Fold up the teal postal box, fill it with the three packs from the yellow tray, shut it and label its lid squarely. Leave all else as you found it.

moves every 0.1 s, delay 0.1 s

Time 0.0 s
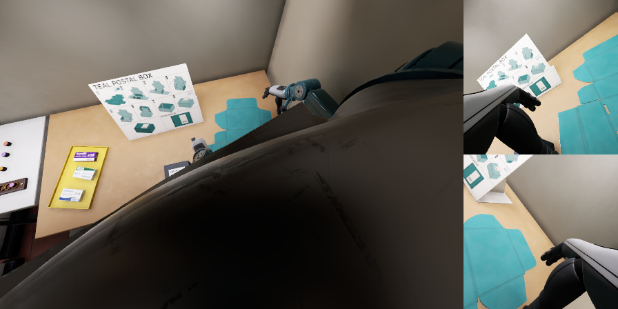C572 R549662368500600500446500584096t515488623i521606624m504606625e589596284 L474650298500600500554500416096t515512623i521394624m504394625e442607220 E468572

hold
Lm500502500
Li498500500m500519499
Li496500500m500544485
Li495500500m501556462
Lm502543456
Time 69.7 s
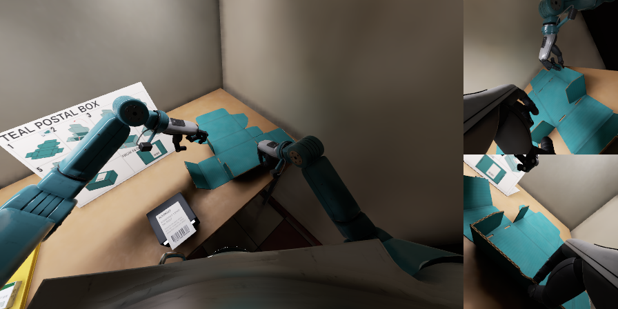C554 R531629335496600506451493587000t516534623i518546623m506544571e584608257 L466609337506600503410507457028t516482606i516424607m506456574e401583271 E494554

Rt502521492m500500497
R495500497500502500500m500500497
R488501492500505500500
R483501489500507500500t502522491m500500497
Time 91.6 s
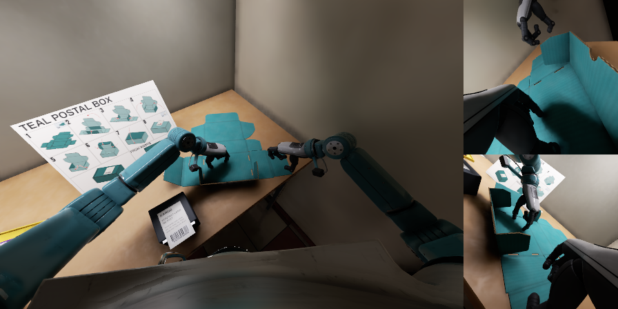C554 R548630335486599498421490560030t516515609i516578608m507543574e609593260 L486641340501600501412501453033t515486624i515420626m506456574e421593274 E494554

R508504514502488500500t500501500i500498499m500501500
R508504513502488500500t501507497i501492497m500500498 Li498493500
R508505513502489500500t501498498i500502500m500500501
R508505514502489500500 Lt502498501
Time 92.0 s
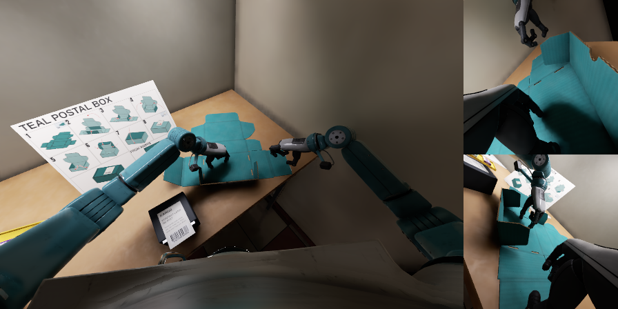C554 R551631339486599499412488547022t516520607i517572606m507543573e608591266 L486641340500600501412501453033t515486624i515421626m506456574e421593274 E494554

R508506514502489500500t500497500
R508507514502489499500 Li499492500
R507508513502489499500 Lt503498500
R506508513502490500500
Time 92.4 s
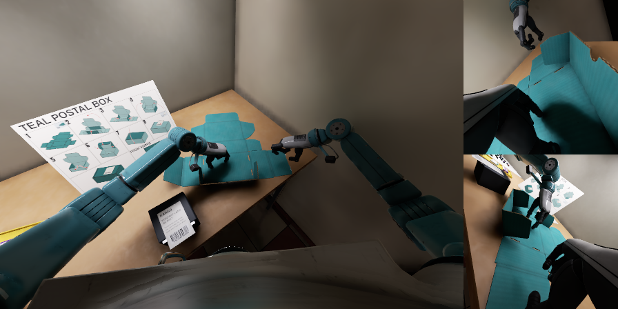C554 R554633344486599500406487531027t516518607i516576607m507543574e605590273 L486640340500600501412500453033t515486625i515420626m506456574e421593274 E494554

R506509512502490500500
R506510512502490500500
R505512511502490500500
R504515510501491499500 Lt503499501
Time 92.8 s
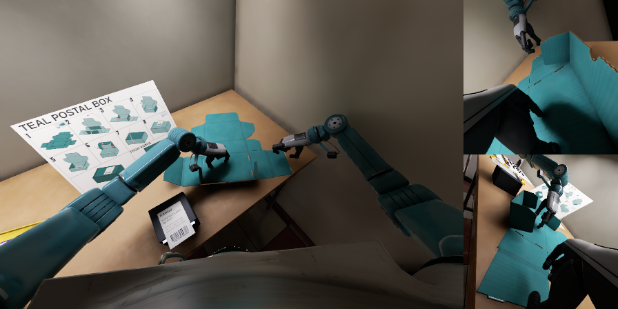C554 R557638349486599501402486515027t516518607i516576607m507543574e600589279 L486641340500600501412501453034t515486624i515419626m506456574e421593274 E494554

R502518508501492499500
R501519506
R499519503
R496513502500500500500 Li500494500
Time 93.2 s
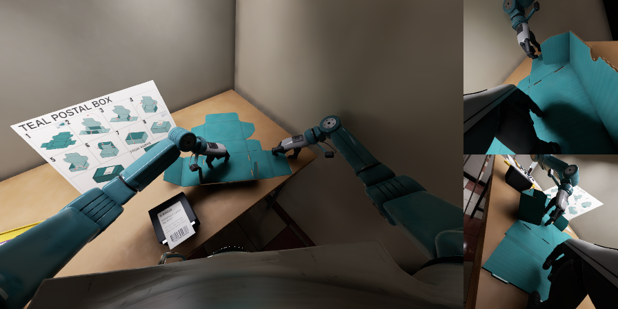C554 R557645350486599501401486509027t516518607i516576607m507543574e596589283 L486641340500600501412500453034t516486625i515419626m506456574e421593274 E494554

R493506501
R494504500
Lt502499500
Lt502499500
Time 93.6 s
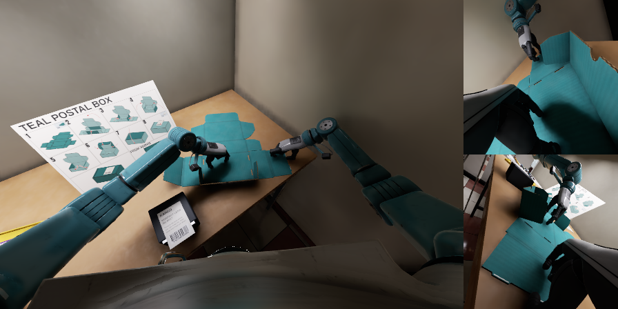C554 R555645350487599502401486509028t516517607i516576607m507543574e595589283 L486641341500600501412500452034t516487625i515419625m506456574e421593275 E494554

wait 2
R496504501t501502499
R494504501
R493504500
R492504500 Li500494500
